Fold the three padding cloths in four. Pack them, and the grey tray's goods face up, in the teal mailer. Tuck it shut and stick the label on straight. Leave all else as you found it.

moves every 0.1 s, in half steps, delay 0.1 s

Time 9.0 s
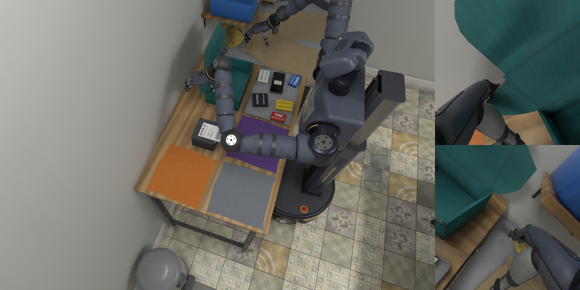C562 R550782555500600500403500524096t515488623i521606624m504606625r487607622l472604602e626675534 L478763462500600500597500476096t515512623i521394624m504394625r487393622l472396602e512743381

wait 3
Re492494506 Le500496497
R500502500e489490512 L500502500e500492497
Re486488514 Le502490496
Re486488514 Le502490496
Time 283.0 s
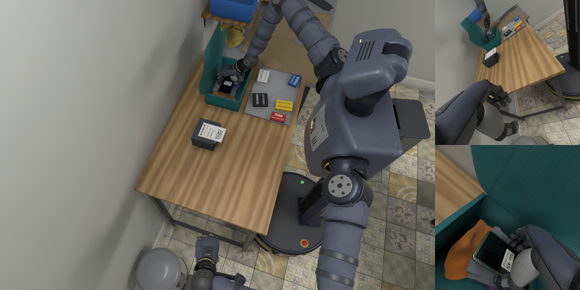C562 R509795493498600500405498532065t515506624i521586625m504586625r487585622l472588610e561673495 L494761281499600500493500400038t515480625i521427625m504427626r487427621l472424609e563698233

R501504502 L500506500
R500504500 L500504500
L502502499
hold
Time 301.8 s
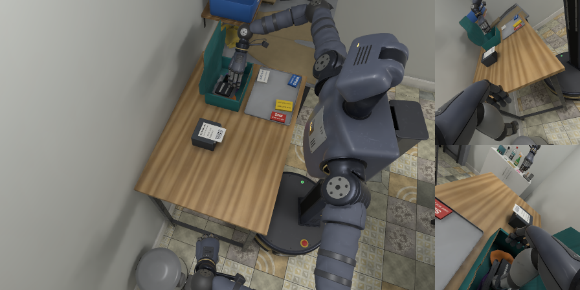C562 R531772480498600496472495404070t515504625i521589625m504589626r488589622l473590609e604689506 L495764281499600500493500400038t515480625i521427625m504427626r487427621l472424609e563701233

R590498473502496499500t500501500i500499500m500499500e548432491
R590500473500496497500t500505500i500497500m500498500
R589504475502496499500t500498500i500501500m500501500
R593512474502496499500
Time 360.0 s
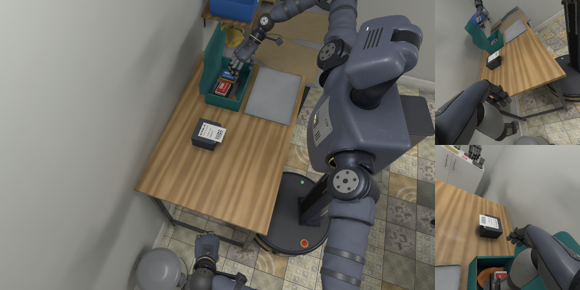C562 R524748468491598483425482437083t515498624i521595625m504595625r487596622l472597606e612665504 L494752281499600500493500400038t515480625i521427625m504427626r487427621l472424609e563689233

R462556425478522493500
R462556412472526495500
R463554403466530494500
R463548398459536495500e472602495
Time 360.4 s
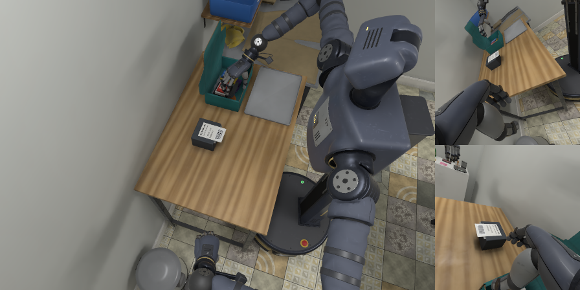C562 R515760450491593465413475456083t515498624i521595625m504595625r487596622l472597606e602681506 L494752281499600500493500400038t515480625i521427625m504427626r487427621l472424609e563689233

R466540398449542496500e488614486
R471532401441550495500
R476518416438554498500e521622463
R481504437436554499500e539612456
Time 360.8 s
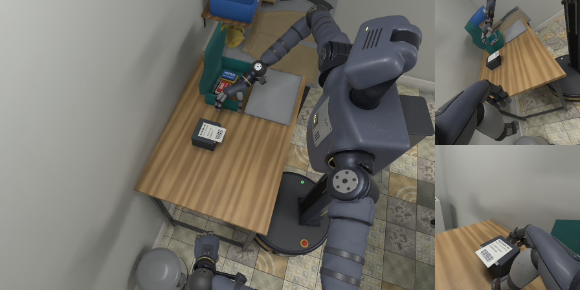C562 R508766429476573436405469500083t515498624i521595625m504595625r487596622l472597606e602706501 L494752281499600500493500400038t515480625i521427625m504427626r487427621l472424609e563689233

R489496457433556499500e553604448
R497492481433556499500e561590443
R504490505439556502500e569576439
R510492521443554504500e570562438
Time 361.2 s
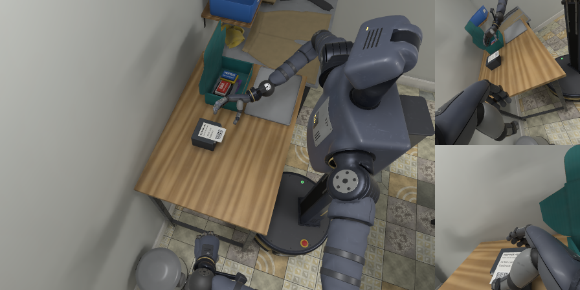C562 R506763423446538425416480551083t515498624i521595625m504595625r487596622l472597606e614725489 L494752281499600500493500400038t515480625i521427625m504427626r487427621l472424609e563689233

R517494533450548506500e569548439
R523494536458542506500e563534444
R524496535465536506500e554524452
R522498532474528506500e541516462
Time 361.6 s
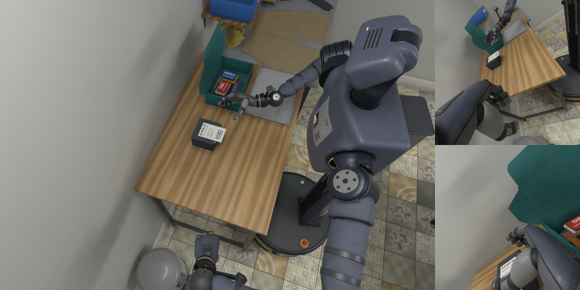C562 R510761432420511440440500580083t515498624i521595625m504595625r487596622l472597606e628733477 L495752281499600500493500400038t515480625i521427625m504427626r487427621l472424609e563689233

R515500524483520504500e529510473
R509500513490512503500
hold
hold
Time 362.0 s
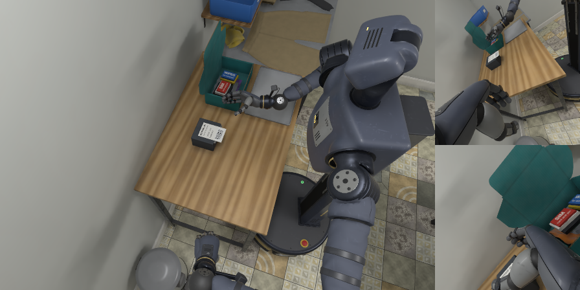C562 R512760435416505446446504584083t515498624i521595625m504595625r487596622l472597606e632735473 L494752281499600500493500400038t515480625i521427625m504427626r487427621l472424609e563689233

hold
R500500500 L500502503
L498506510502498499500
L495514522503494497500
L491526539504488499500
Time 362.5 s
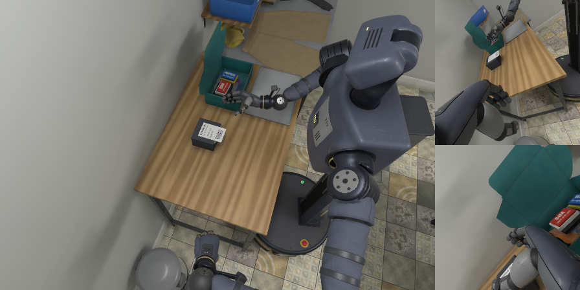C562 R512760435416505446446504584083t515498624i521595625m504595625r487596622l472597606e632735473 L494753283500600501495501400038t515480625i521427625m504427626r487427621l472424609e562690234

L488536557507482499500e489530509
L488542573512478498500e489540512
L492548586517474496500e487548516
L492550599522468495500e493558519
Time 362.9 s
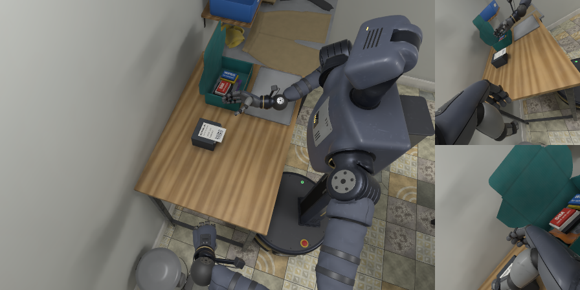C562 R511760435416505446446504584083t515498624i521595625m504595625r487596622l472597606e632735473 L492761296501600507508507401038t515480625i521427625m504427626r487427621l472424609e559698236

L497550610528462492500e500564521
L503546618533456490500e509570523
L507538620538452486500e516576528
L510528620545448482500e526578531
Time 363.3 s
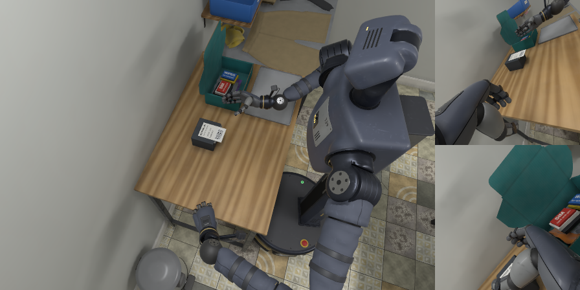C562 R511760435416505446446504584083t515498624i521595625m504595625r487596622l472597606e632735473 L492772324504594533542528414038t515480625i521427625m504427626r487427621l472424609e560713242

L512516613551442480500e538582536
L513504599556440476500e552582537
L512494579559438474500e565576539
L510486555562434474500e575570542
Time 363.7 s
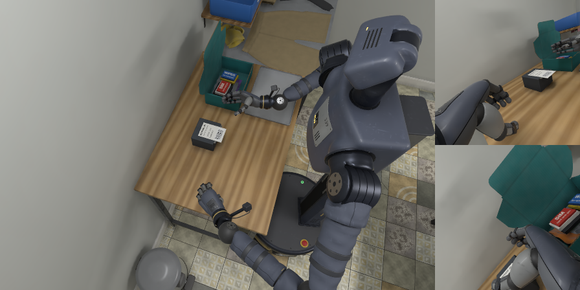C562 R511760435416505446446504584083t515498624i521595625m504595625r487596622l472597606e632735473 L494773344499577564575543449038t515480625i521427625m504427626r487427621l472424609e570730249

L509480532562434474500e583564542
L508478506563434475500e588554546
L507480484562436477500e591544546
L510482465557438481500e591532546
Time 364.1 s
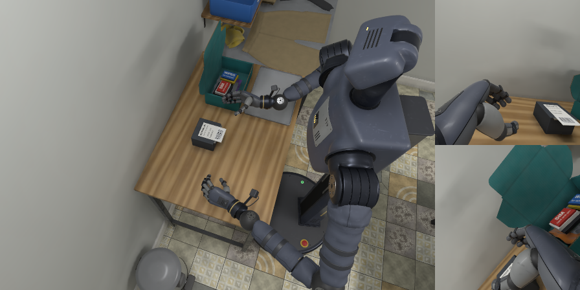C562 R511760435416505446446504584083t515498624i521595625m504595625r487596622l472597606e632735473 L495768350473544586593535511038t515480625i521427625m504427626r487427621l472424609e589741258

L514486451552440484500e586522543
L519490442546444487500
L522494439540452492500
L522496442535458494500
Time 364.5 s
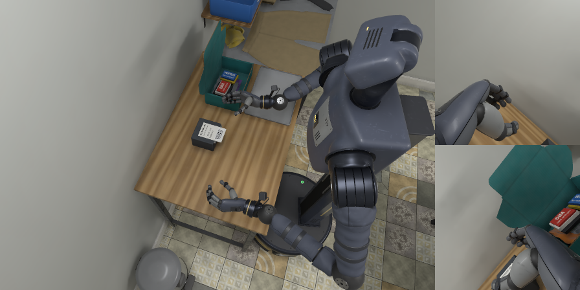C562 R511760435416505446446504584083t515498624i521595625m504595625r487596622l472597606e632735473 L498764337438515577578509562038t515480625i521427625m504427626r487427621l472424609e606744266

L521498451526466496500
L517498462519474497500
L512498474512482498500
L505500488506490500500
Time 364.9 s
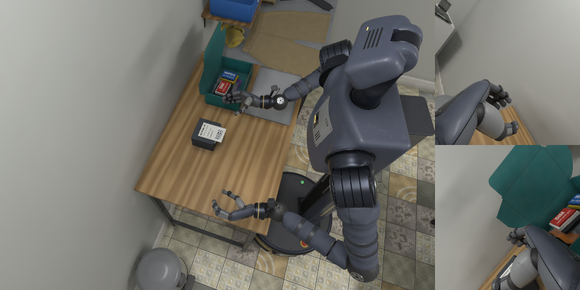C562 R511760435416505446446504584083t515498624i521595625m504595625r487596622l472597606e632735473 L501763328423506564564496577038t515480625i521427625m504427626r487427621l472424609e615744270

hold
L500500500500500500500
hold
hold
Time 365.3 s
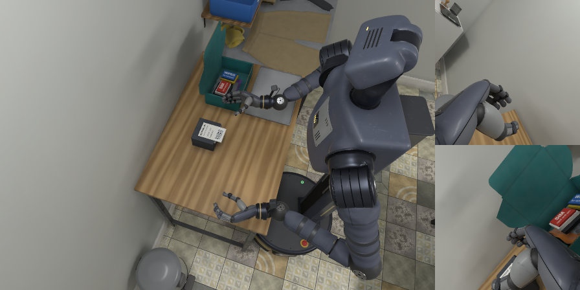C562 R511760435416505446446504584083t515498624i521595625m504595625r487596622l472597606e632735473 L501763327422506563563496578038t515480625i521427625m504427626r487427621l472424609e615744271

B500500501
B499500507
B498500515
B497500524
